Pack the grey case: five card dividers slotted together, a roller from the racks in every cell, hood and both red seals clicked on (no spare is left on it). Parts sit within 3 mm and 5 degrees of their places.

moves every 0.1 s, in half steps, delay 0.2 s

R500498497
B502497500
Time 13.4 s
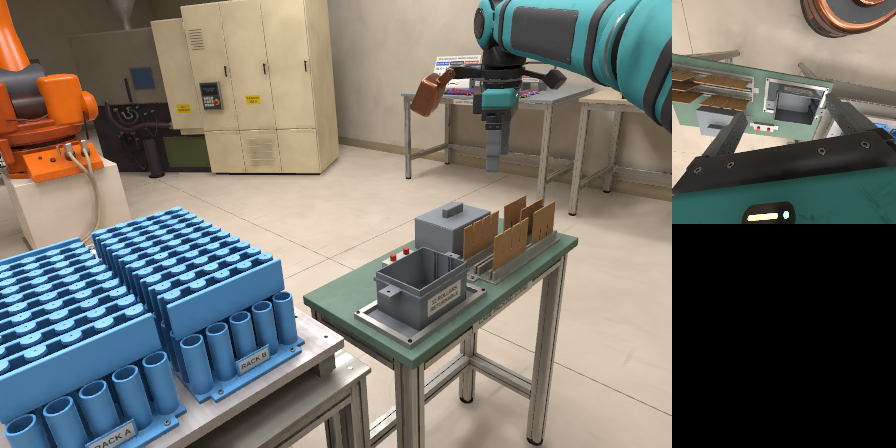C523 R571560452500600500456500410110

B508492500
R501498499 B511488500
B509491500
hold
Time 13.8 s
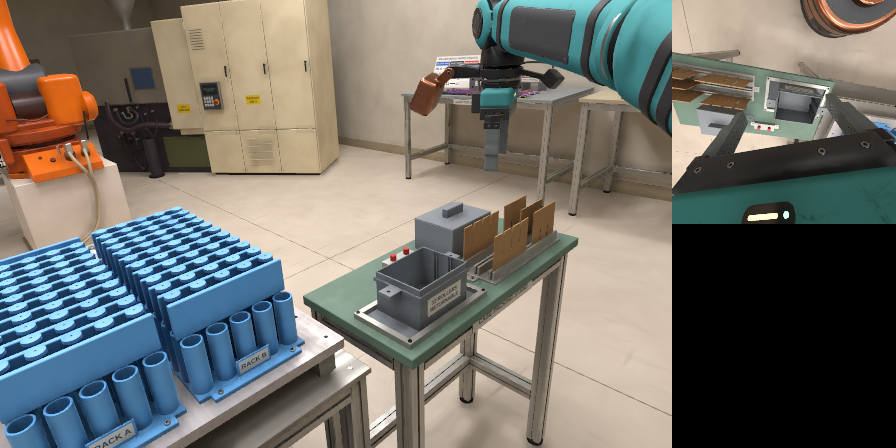C523 R571560454500600500456500410110

hold
hold
hold
hold
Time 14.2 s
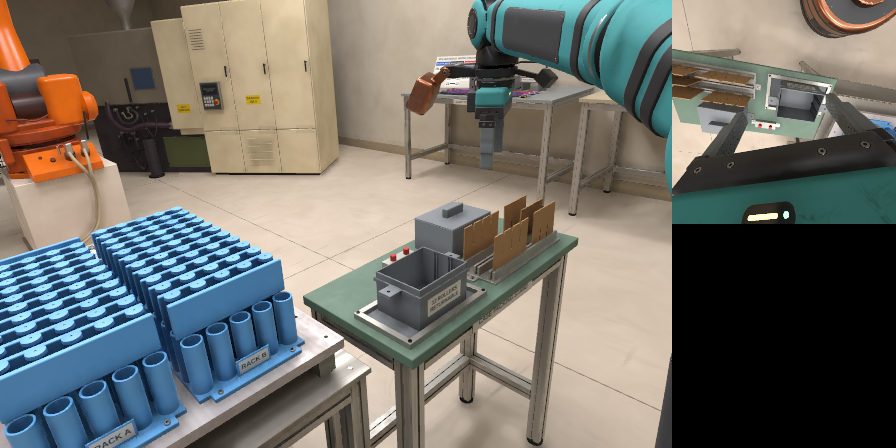C523 R570560456500600500456500410110

hold
hold
R505508513500514500460
R510518528500528500460
R513530545500540500460
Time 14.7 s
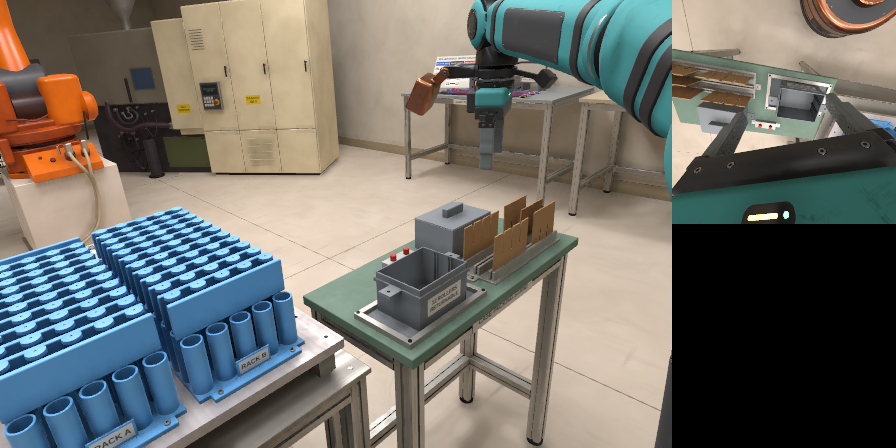C523 R570560456500600500456500410110

R515532549500544500460
R515534552500546500460
R516532550500546500479
R515534552501546499500
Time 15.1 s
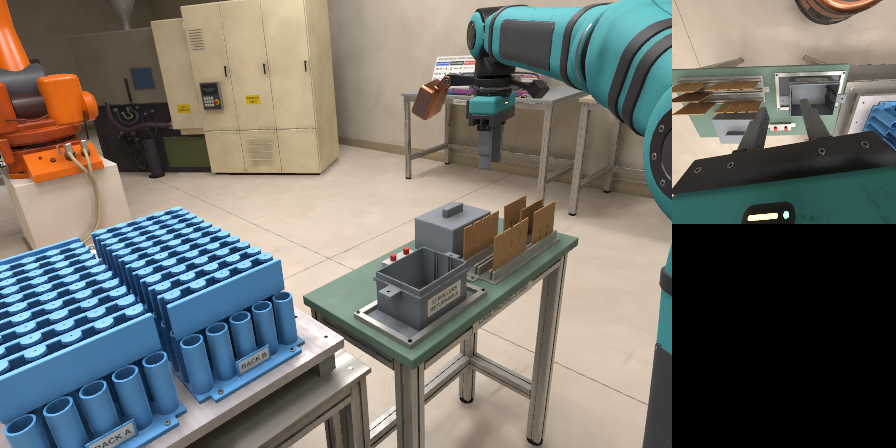C523 R572565464500600499436500423033

R515532552503546500500
R513532550501548499500
R516532550500548500500
R515534552500546500500
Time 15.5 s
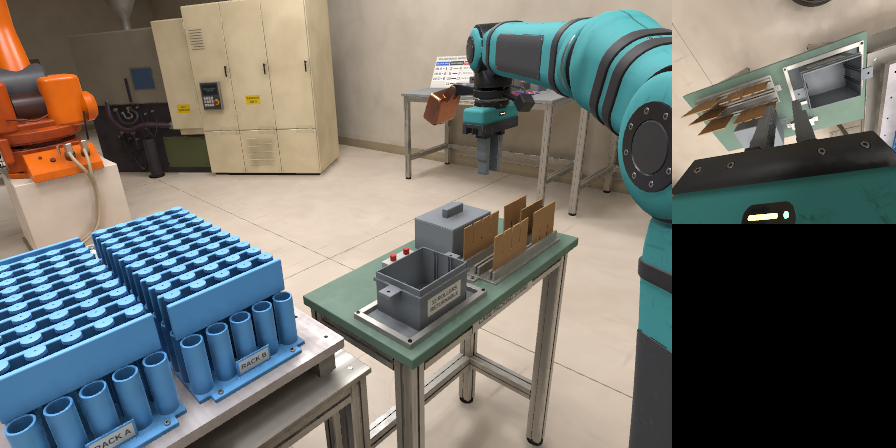C523 R574571473500600500417500444023

R515534552503546500500
R515532552501546499500
R515532549501548499500
R516534550500546500500
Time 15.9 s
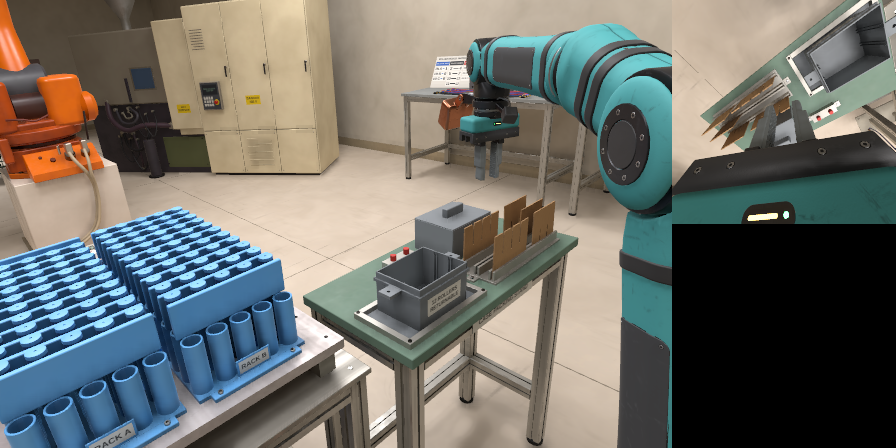C523 R577578483500600500405500470023

R515534552500546500500
R515532552500546500500
R513532550501546499500
R515534549501546499500
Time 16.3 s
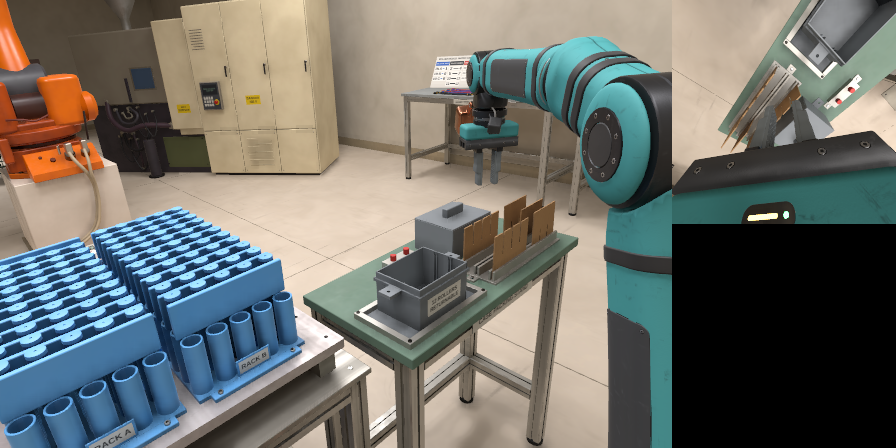C523 R579584492500600499400500498023

R515532549503546500500
R515534549500548500500
R515536546500548500500
R512540541500546500500
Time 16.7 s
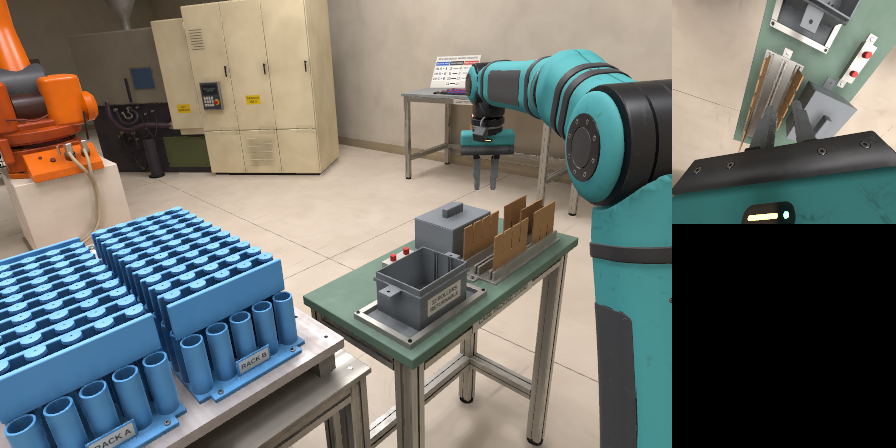C523 R582590502500600500404500527023

R510542534501546499500
R508546527501546499500
R506550520501546499500
R505550513500544500500
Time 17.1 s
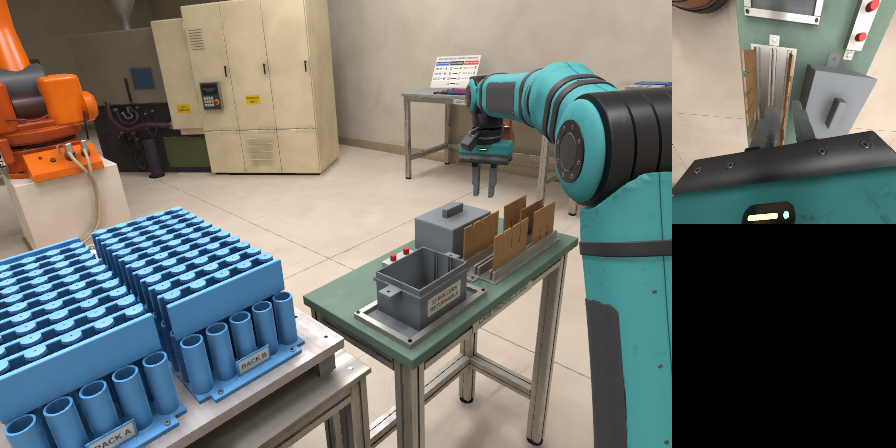C523 R584598509500600499415500553023

R503548506500540500500
R503532503500526500500
hold
R501500499
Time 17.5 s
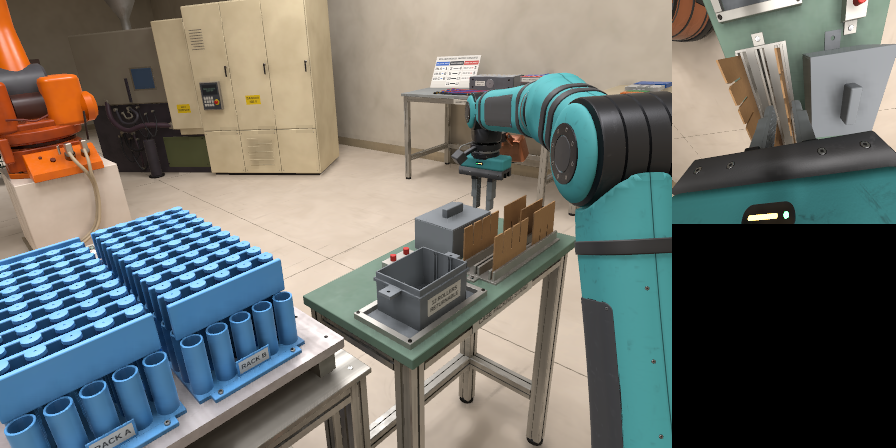C523 R584607511500600499432501573023

R500496497
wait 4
R501494496
hold
hold
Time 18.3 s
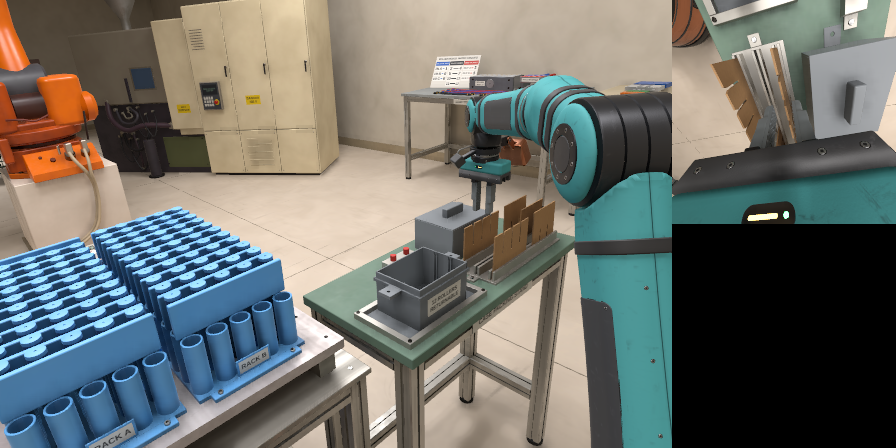C523 R584608512500600499434501575023

hold
hold
R501512499501502501500
R500528500
R501544501
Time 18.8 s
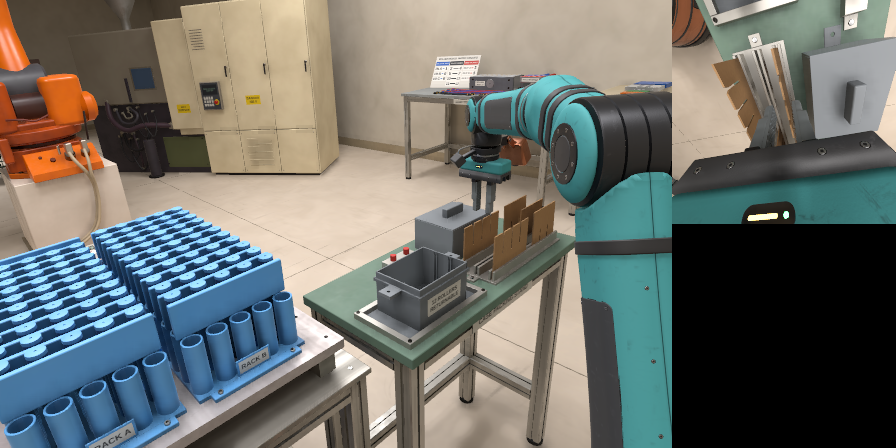C523 R584608511500600499434501575023

R500550500
R501550499
R500542497
R501528496
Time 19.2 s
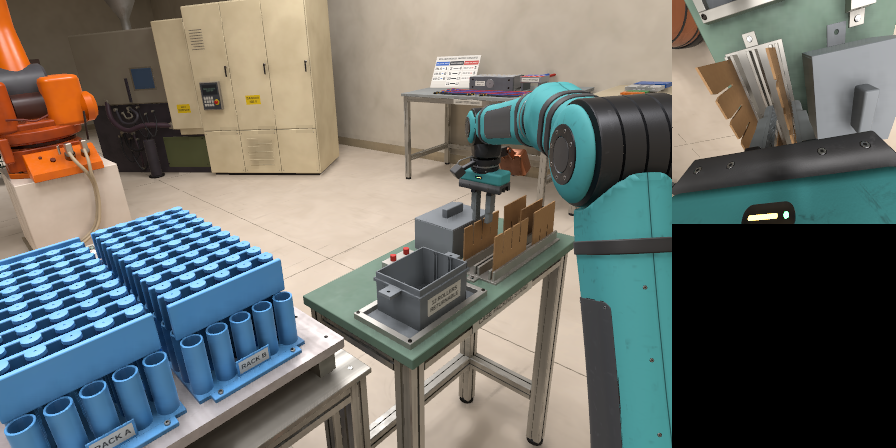C523 R584615512500600500435500576023

hold
R501500499501502499500
R501496499501502499476
hold
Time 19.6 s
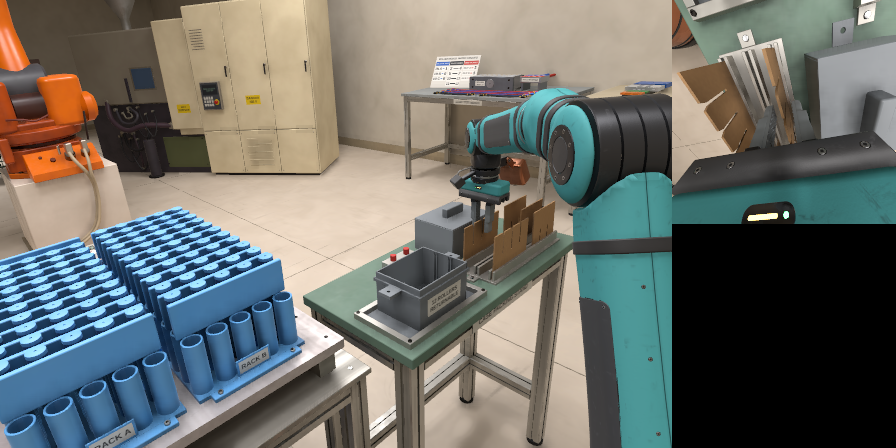C523 R584620512500600500435500576023

hold
hold
R500494497
R500474497
R500448497
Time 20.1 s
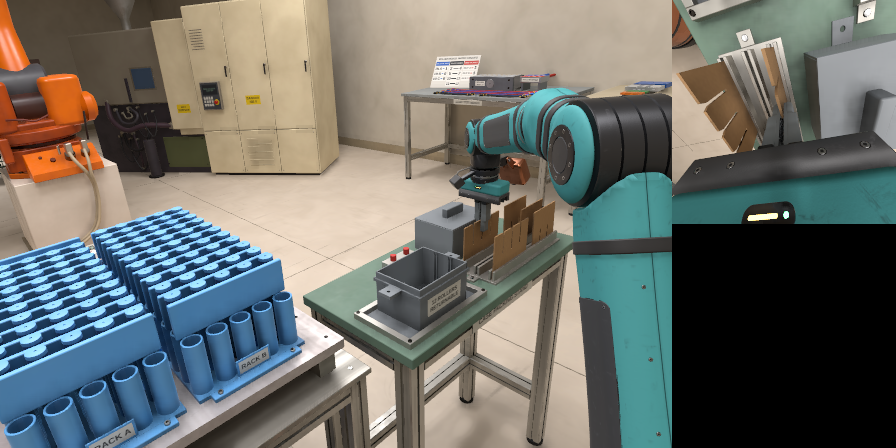C523 R584620512500600500435500576002

R500414497
R497390494
R484378482501500499500
R467382467503500497500
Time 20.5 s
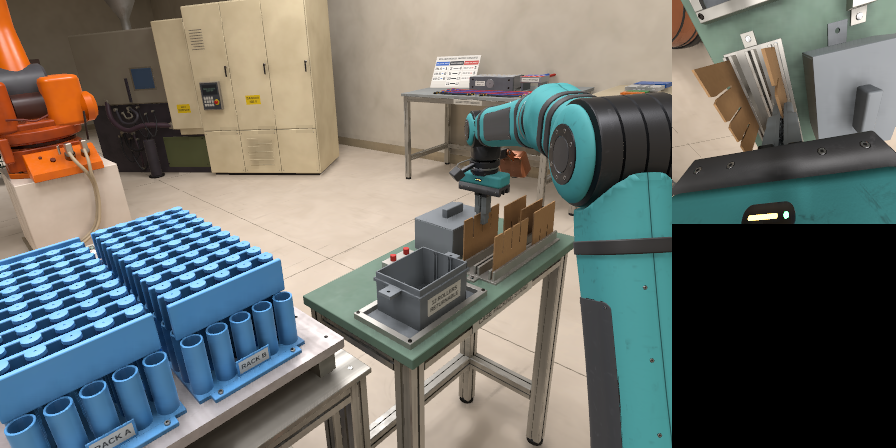C523 R584614512500600501435500576002

R444408446504498496500
R425436428
R411466416503500497500
R406484411
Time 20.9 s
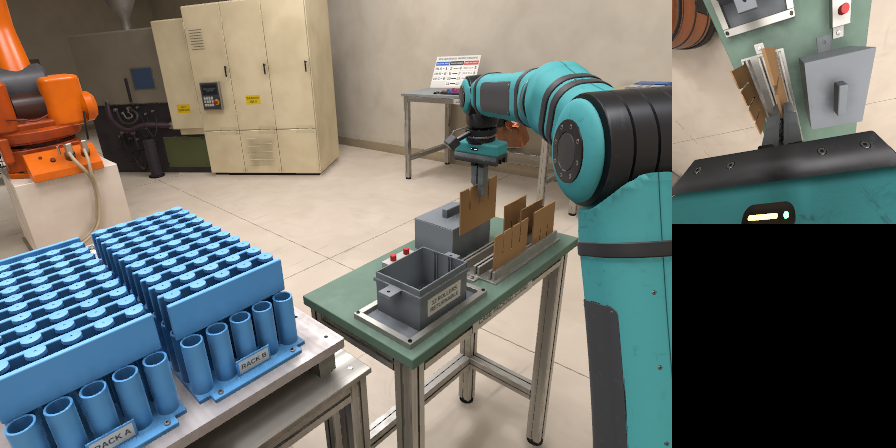C523 R579594507502600502435500576002

R406494411503500497500
R404498409
R404498409503500497500
R404500409
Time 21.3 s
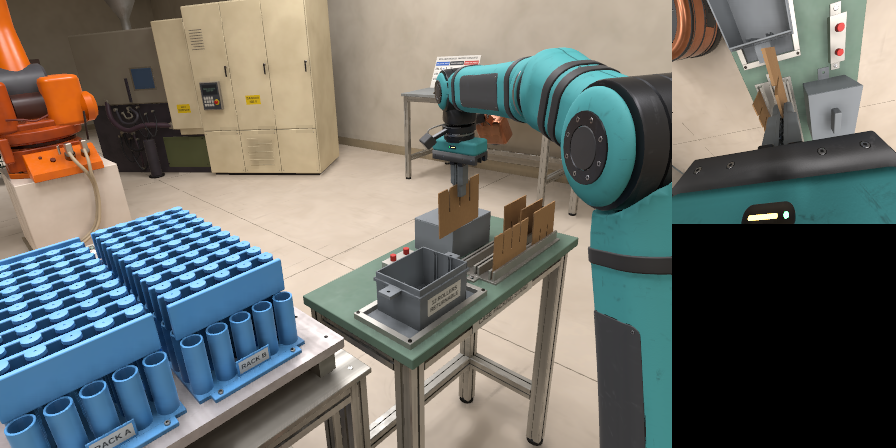C523 R563590493504600504435500576002

R404500409501500499500
R409502413501500499500
R422504425
R441506443
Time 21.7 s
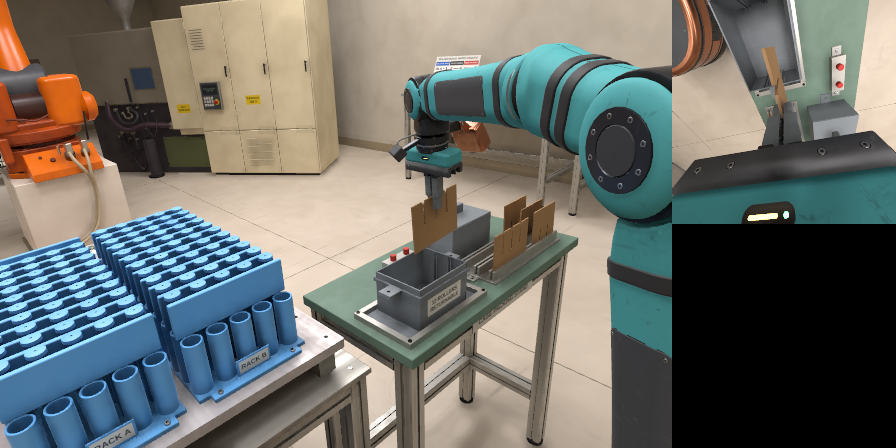C523 R547591477506600505435500576002

R466506466
R485502484501500501500
hold
hold
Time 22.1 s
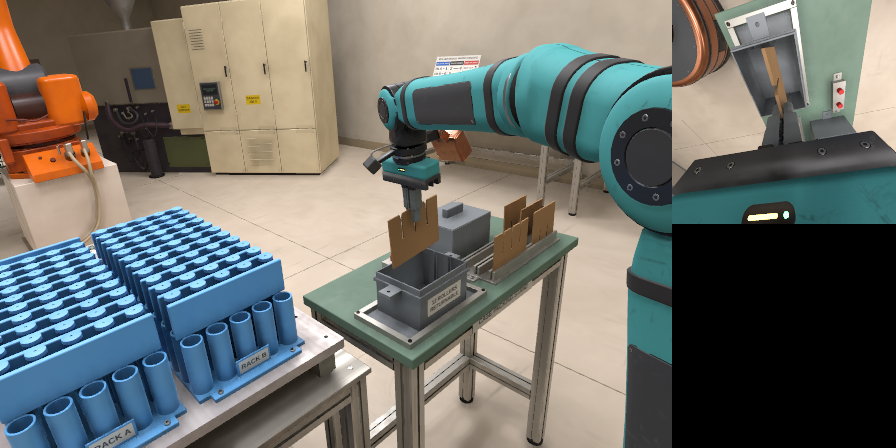C523 R535592467507600506435500576002

hold
R501504499499498499500
R501512499
R501518499499498499500
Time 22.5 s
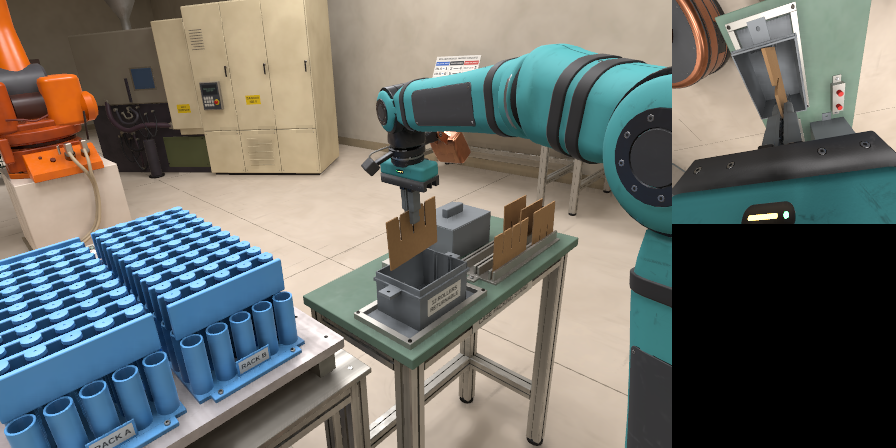C523 R534592466506600506435499576002

R500520497
R498518496
R497518494
R498518496499500501500
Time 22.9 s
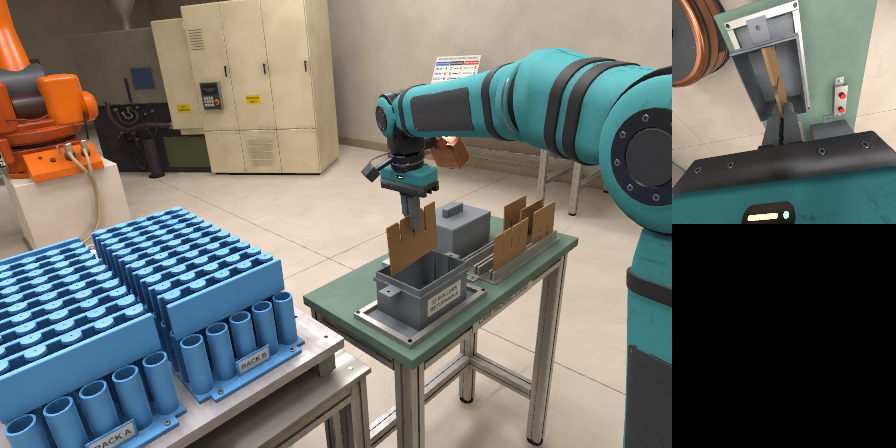C523 R534595466507600505434500575002

R501518499497500503500
R504524501493500507500
R507534504493500510500
R509548502493500510500
